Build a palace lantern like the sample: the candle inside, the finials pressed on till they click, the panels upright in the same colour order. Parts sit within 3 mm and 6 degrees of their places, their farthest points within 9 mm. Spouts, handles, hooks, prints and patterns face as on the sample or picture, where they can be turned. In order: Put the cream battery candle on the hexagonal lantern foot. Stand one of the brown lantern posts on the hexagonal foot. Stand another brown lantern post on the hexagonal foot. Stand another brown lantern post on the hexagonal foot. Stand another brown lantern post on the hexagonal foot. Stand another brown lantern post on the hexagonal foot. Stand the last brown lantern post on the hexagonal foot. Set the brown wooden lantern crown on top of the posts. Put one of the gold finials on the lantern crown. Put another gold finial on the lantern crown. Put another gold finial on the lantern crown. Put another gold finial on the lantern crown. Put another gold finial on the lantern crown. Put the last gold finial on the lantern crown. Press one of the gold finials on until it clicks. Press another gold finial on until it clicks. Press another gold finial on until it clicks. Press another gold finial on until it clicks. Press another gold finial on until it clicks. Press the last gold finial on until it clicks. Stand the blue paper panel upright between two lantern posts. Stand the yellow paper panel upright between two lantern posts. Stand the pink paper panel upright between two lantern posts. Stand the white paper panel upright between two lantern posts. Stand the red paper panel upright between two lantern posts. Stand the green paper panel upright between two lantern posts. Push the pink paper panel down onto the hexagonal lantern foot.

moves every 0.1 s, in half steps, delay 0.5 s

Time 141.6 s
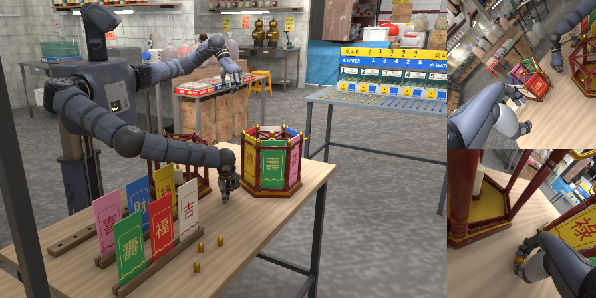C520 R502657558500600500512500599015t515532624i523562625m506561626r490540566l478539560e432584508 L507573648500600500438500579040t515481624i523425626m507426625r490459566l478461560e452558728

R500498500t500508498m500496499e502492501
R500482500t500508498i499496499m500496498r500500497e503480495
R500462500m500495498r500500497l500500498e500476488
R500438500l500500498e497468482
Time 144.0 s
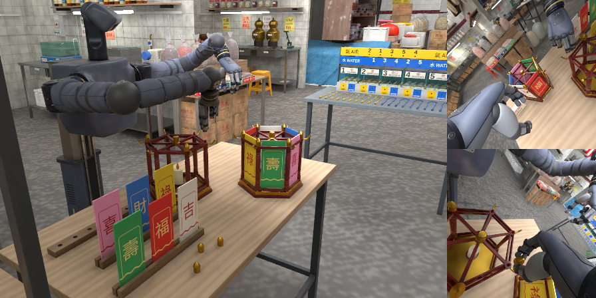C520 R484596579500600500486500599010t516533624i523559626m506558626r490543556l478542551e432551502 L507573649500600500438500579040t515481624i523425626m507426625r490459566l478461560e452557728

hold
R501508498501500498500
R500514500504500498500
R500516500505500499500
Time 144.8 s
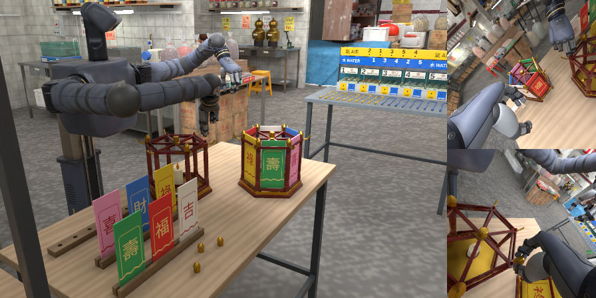C520 R484600579501600501486499599010t516533624i523559626m506558626r490543556l478542551e432553502 L507573648500600500438500579040t515481624i523425626m507426625r490459566l478461560e452557728

R498512499
hold
R500502500
hold
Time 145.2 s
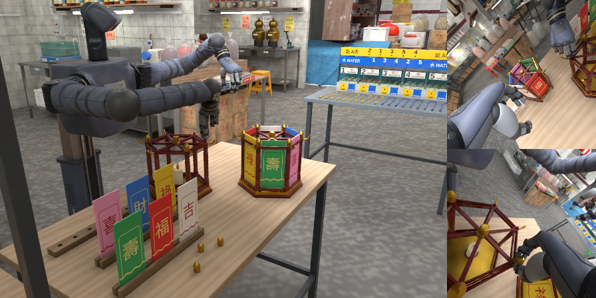C520 R484603579501600503486497599010t516533624i523559626m506558626r490543556l478542551e432556501 L507573648500600500438500579040t515481624i523425626m507426625r490459566l478461560e452557728

hold
R500498500t499506498m500496498
Rt500502499i500499499m500499499
R500498500t500499500i500501500m500501500
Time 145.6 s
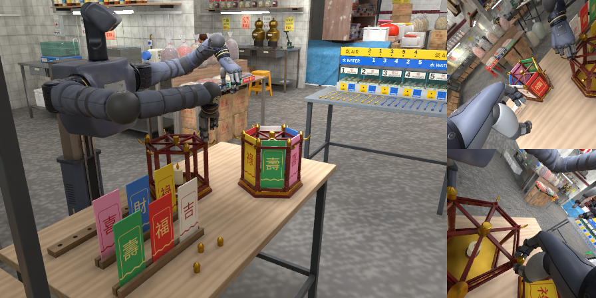C520 R484605579501600503486497599010t516533624i523559626m506558626r490543556l478542551e432557501 L507573648500600500438500579040t515481624i523425626m507426625r490459566l478461560e452557728

R500498500t500498500i500503500m500502500
Rt500497500i500504500m500504500
Rt500496500i500505500m500505500
Rt500489500i500512500m500513500r500498503l501498504
R498496499i500512500m500512500r500497504l500499503
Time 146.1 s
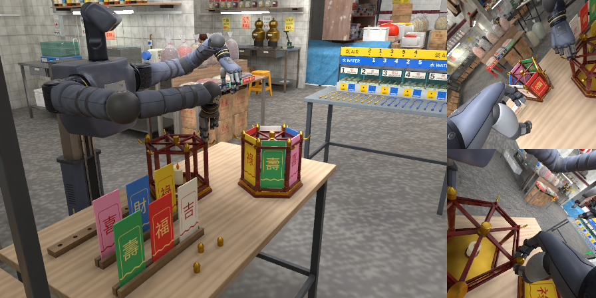C520 R484605579501600503486497599011t516532624i524559625m507559625r490543556l478542551e432557501 L507573648500600500438500579040t515481624i523425626m507426625r490459566l478461560e452557728

R498482499r500498506l501498506
R501464498l500500503e497480498
R507442492500504500500l500500503e499464502
R516432481499508502500r500500502l500500502e496462500
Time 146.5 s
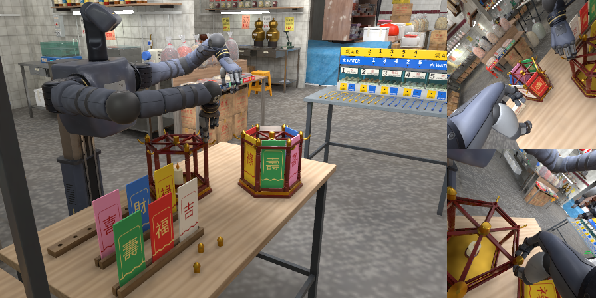C520 R484605579501600503486497599018t516529624i524563625m506562625r490543556l478542551e432557501 L507573648500600500438500579040t515481624i523425626m507426625r490459566l478461560e452557728

R534460457495520504500r500500502e493476496
R548496433493530508500r500500502e492488493
R542520416492534507500t499500500r500500502l501500501
R529532410492534507500r500500502
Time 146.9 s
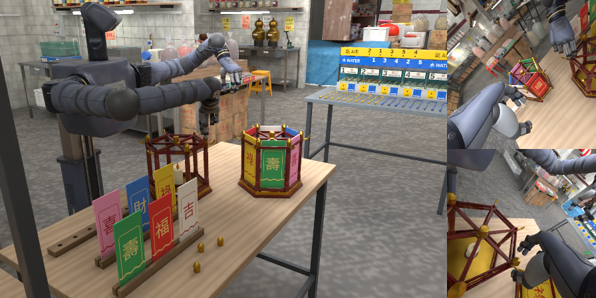C520 R484600579501600503487497599039t516520624i524575625m507574626r490540562l478540556e432555501 L507573648500600500438500579040t515481624i523425626m507426625r490459566l478461560e452557728

R513536406492534507500l501500501
R502536404492534507500e464502463
R500534405492534507500
R500534405490534506500
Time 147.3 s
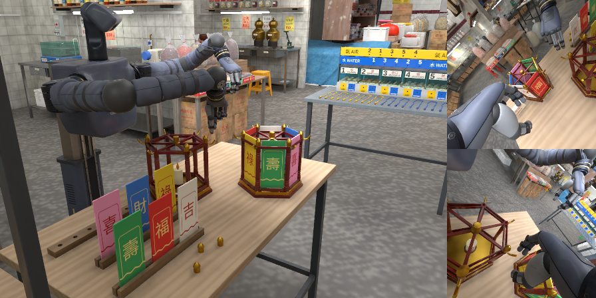C520 R492593568497600499504501600040t516519624i524575625m507574626r490540564l478540558e431549500 L507573649500600500438500579040t515481624i523425626m507426625r490459566l478461560e452557728

R499536402490534506500
R499536402492534507500e468504475
R499536402492534507500e473502479
R499536402492534507500e473504482
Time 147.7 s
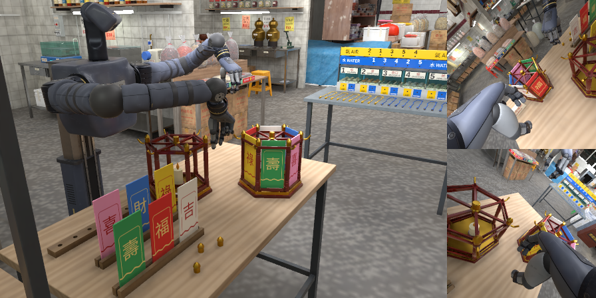C520 R494601547491599495530508595040t515519624i524575625m507574626r490540566l479539559e424550493 L507573648500600500438500579040t515481624i523425626m507426625r490459566l478461560e452557728

R501536403492534507500e480510486
R501536403490534506500e485508489
R498536404490534506500e489506491
R499536402492534507500
